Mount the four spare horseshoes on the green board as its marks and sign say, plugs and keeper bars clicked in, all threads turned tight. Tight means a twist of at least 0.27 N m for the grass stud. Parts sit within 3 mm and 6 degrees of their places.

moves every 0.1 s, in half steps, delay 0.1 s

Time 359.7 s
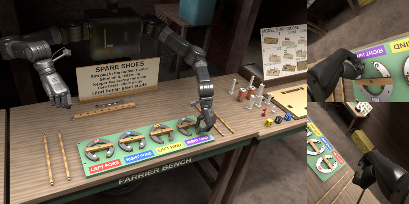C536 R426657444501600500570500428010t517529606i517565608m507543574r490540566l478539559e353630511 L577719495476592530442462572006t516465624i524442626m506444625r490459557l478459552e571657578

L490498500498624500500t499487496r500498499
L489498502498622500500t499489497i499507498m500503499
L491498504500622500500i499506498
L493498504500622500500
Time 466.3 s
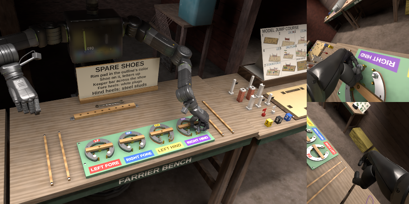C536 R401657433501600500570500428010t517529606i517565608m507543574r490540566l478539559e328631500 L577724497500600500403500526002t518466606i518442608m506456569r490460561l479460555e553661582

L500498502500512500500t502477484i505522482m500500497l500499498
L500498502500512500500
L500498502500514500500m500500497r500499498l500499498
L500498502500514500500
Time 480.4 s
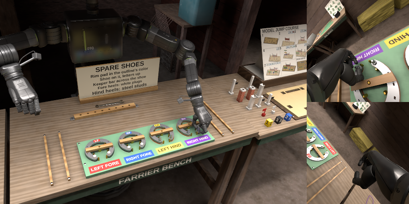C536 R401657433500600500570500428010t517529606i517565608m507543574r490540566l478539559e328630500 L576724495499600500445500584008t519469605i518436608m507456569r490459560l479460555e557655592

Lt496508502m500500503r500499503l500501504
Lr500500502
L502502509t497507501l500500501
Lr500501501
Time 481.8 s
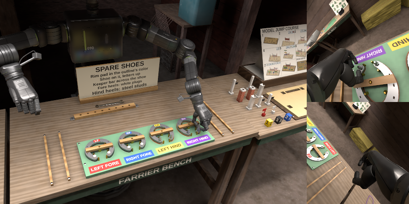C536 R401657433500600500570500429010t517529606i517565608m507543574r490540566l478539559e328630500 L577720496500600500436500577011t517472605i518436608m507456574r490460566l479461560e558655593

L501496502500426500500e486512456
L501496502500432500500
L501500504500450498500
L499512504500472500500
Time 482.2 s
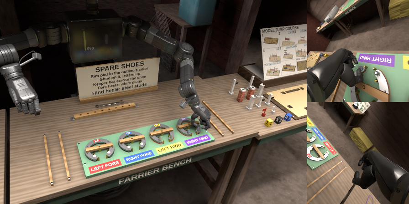C536 R401657433500600500570500429010t517529606i517565608m507543574r490540566l478539559e328631500 L577720496500600500408500539010t518471606i518436608m507456574r490460566l479461560e555657586

L501520504
L500520502
L500514502
hold
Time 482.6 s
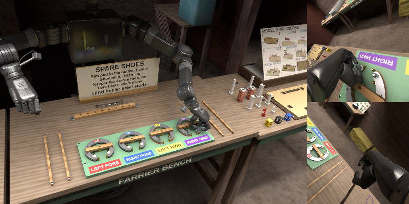C536 R401657433501600500570500429010t517529606i517565608m507543574r490540566l478539559e328631500 L577723496500600500405500532010t518471606i518436608m507456574r490460566l479461560e554659583

hold
hold
L500498502t500496500i500504500
L500500502502502499500i500505500
Li501505500
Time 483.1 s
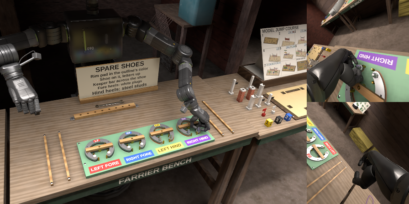C536 R401657433501600500570500428010t517529606i517565608m507543574r490540566l478539559e328631500 L577724496500600500405500532007t518469606i518438608m507456574r490460566l479461560e553660583

L500498502500500500500t500502500i501505500
Li501505500
Lt500497499i500504498
Lt501485493i502512491m500500498r500500497l500500498
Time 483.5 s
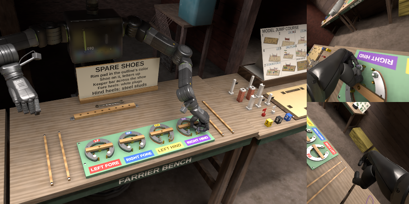C536 R401657433501600500570500429010t517529606i517565608m507543574r490540566l478539559e328631500 L577724496500600500406500533005t518470606i519443608m507456574r490460566l479461560e553660583

L498498501t503477487i504519485m500500497l501500497
L498498501500506500500t503481489i504517488m500500497r500500497
L500498500500510500500t502486492i503514491m500500497r500500497l501499497
L500498500500512500500t502484491i503516489m500500497r500500497
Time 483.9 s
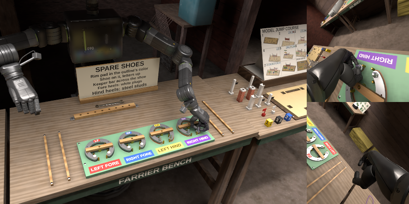C536 R401657433501600500570500429010t517529606i517565608m507543574r490540566l478539559e328631500 L577724496500600500406500535002t518467606i518442608m507456571r490460563l479461557e553660583

L500498500500512500500t502482489i504518487m500500497r500500497l500500498
L500498500500514500500t502479487i504520485m500500497r500500497l500500498
L498498500500514500500t502477484i505522482m500500497l500500498
L498498500500514500500m500500497r500499497l500499498
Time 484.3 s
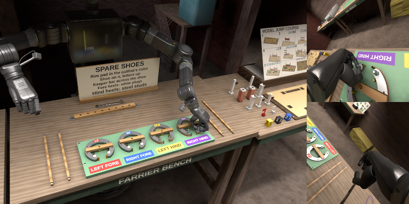C536 R401657433501600500570500429010t517529606i517565608m507543574r490540566l478539559e328631499 L577724496500600500410500543002t519466606i519442608m507456567r490460559l479460554e554659585

L499498498500512500500m500500497l500499498
L499498498500512500500m500499498
L499498498500514500500m500499498r499499499l500499499
L499498498500514502500
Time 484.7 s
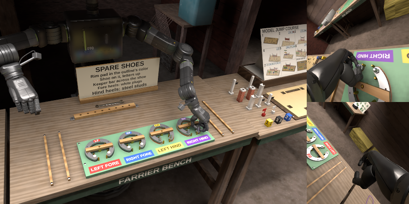C536 R401657433501600500570500429010t517529606i517565608m507543574r490540566l478539559e328631499 L577724497501600501414500551002t520466606i518442608m507455563r490459557l478459552e555659587

L499498498500514502500
L499498498500512500500r500498499
L499498498500512500500e503490503
L499498498500514500500
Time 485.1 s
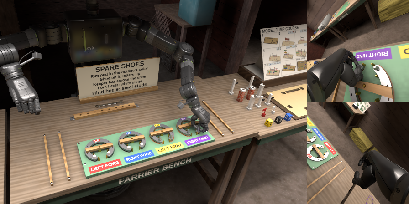C536 R401657433501600500570500429010t517529606i517565608m507543574r490540566l478539559e328631499 L577724497501600501419500558002t520466606i518442608m507455562r490457556l478458551e556658588

L497498495500514502500
L497498495500514502500
L497498495500514502500
L497498495500514500500
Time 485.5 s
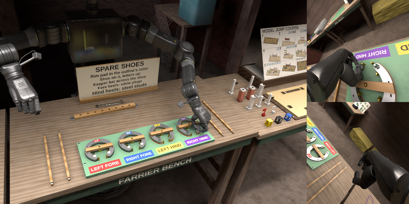C536 R401657433500600500570500429010t517529606i517565608m507543574r490540566l478539559e328631499 L577724497500600501425500566002t521466606i518442608m507455562r490457556l478458551e556657590

L497498495500512500500
L497498497498508500500t498478484
hold
hold
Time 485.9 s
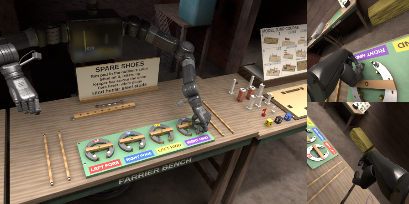C536 R401657433500600500570500429010t517529606i517565608m507543574r490540566l478539559e328631499 L577724496501600500429500570002t521465606i518442608m507455562r490457556l478458551e557657591

L497498497500506500500
L497498495500510500500
L497498495500514500500
L499498498500512502500
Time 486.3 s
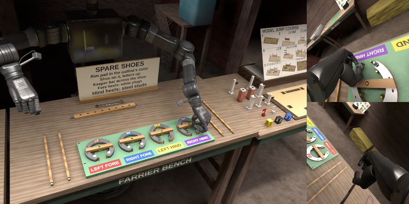C536 R401657433501600500570500429010t517529606i517565608m507543574r490540566l478539559e328631500 L577724496501600500432500573002t521466606i518442608m507455562r490457556l478458551e557656591

L499498498500508502500
L497498497500504500500
hold
hold
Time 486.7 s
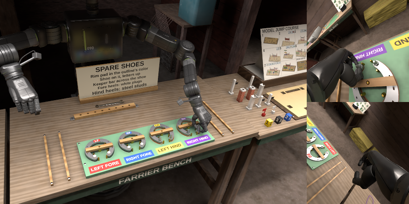C536 R401657433501600500570500429010t517529606i517565608m507543574r490540566l478539559e328631500 L577724496501600500435500576002t521466606i518442608m507455562r490457556l478458551e557656592

L497498497500506500500
L497498497500512500500
L497498497500514500500
L497498497500514500500t497478484
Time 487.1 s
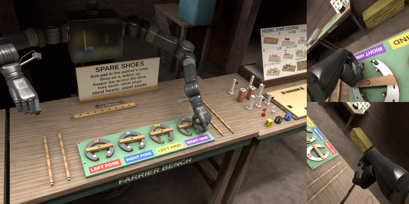C536 R401657433500600500570500429010t517529606i517565608m507543574r490540566l478539559e328631499 L577724496501600501438500578002t521466606i518442608m507455562r490457556l478458551e557656592

hold
hold
hold
L497498497500508502500
L497498497500512502500
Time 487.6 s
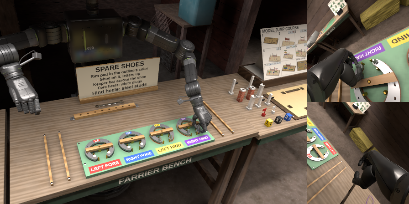C536 R401657433500600500570500429010t517529606i517565608m507543574r490540566l478539559e328631499 L577724496501600501441500581002t521466606i518442608m507455562r490457556l478458551e557656592

L497498497500514500500
L497498497498514500500t496478483i505523481
hold
hold
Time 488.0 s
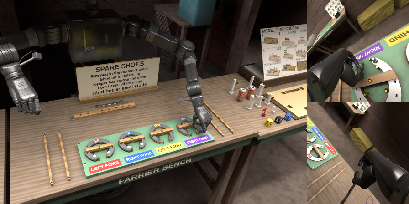C536 R401657433500600500570500429010t517529606i517565608m507543574r490540566l478539559e328631499 L577724496501600500447500585002t521466607i518442608m507455562r490457556l478458551e558655593

hold
L499500498500506500500
L499500498500512500500
L497500497500514500500
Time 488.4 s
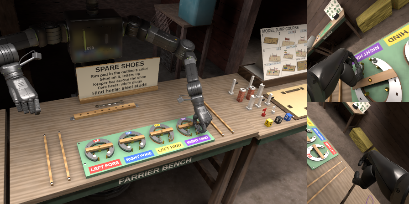C536 R401657433501600500570500429010t517529606i517565608m507543574r490540566l478539559e328631500 L577724496500600500449500586002t521466607i518442608m507455562r490457556l478458551e558655593

L499500498500514500500
hold
L498500500
hold
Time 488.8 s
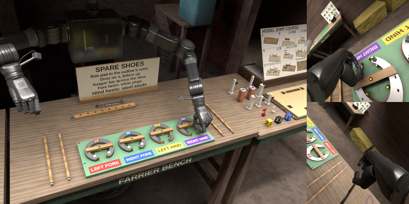C536 R401657433501600500570500429010t517529606i517565608m507543574r490540566l478539559e328631500 L577724496500600500454500589002t521466607i518442608m507455562r490457556l478458551e558655593

hold
L498500500500508500500
L496500499500512500500
L496500499500514500500
L498500500500512500500
L498500500500510500500
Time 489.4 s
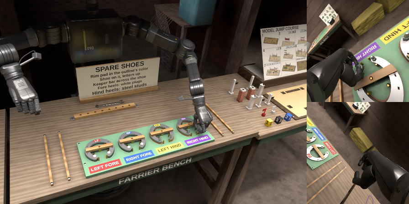C536 R401657433501600500570500429010t517529606i517565608m507543574r490540566l478539559e328631499 L577724496500600500459500591002t521466607i518442609m507455562r490457556l478458551e558655594

hold
L498500500
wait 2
Lt498488493i503514491
Lt499500500i500501500
Lt500501500i500499500
